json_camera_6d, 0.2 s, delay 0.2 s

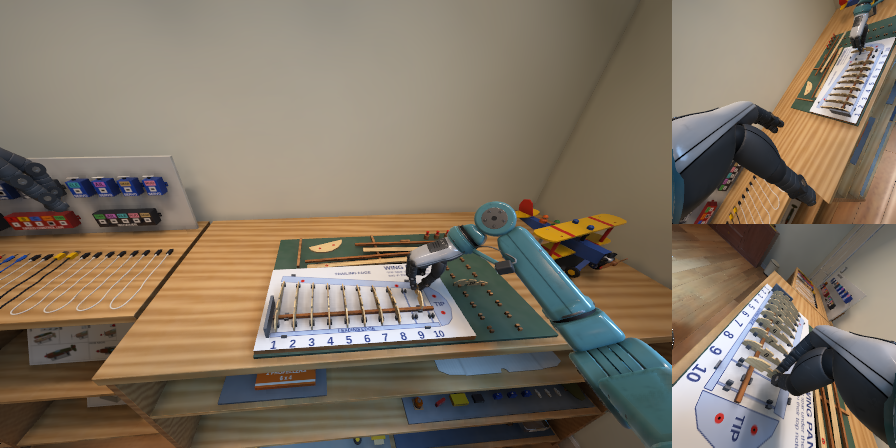R 196 149 544, -8 84 54, -99 -13 6, 0, tips 15 39 124, 17 53 125, 6 44 63. L -368 1 228, 0 85 52, -37 49 -79, 96, tips 15 12 123, 21 -106 124, 4 -106 125. Base. Head -19 32. Camera 489, 0 -85 -52
{"right": {"position": [0.196, 0.149, 0.544], "rotation": [-0.123, 0.526, -0.842, -0.989, -0.134, 0.061], "gripper": 0.000, "thumb": [0.015, 0.039, 0.124], "index": [0.017, 0.053, 0.125], "middle": [0.006, 0.044, 0.063]}, "left": {"position": [-0.368, 0.001, 0.228], "rotation": [0.931, 0.192, -0.312, -0.366, 0.486, -0.793], "gripper": 0.096, "thumb": [0.015, 0.012, 0.123], "index": [0.021, -0.106, 0.124], "middle": [0.004, -0.106, 0.125]}, "base": [0.000, 0.000, 0.000], "head": [-0.328, 0.551]}

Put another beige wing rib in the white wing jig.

{"right": {"position": [0.183, 0.170, 0.542], "rotation": [-0.015, 0.530, -0.848, -0.996, -0.079, -0.032], "gripper": 0.000, "thumb": [0.016, 0.048, 0.121], "index": [0.018, 0.044, 0.122], "middle": [0.006, 0.045, 0.063]}, "left": {"position": [-0.368, 0.001, 0.228], "rotation": [0.931, 0.192, -0.312, -0.366, 0.487, -0.793], "gripper": 0.096, "thumb": [0.015, 0.012, 0.123], "index": [0.021, -0.106, 0.124], "middle": [0.004, -0.106, 0.125]}, "base": [0.000, 0.000, 0.000], "head": [-0.326, 0.551]}
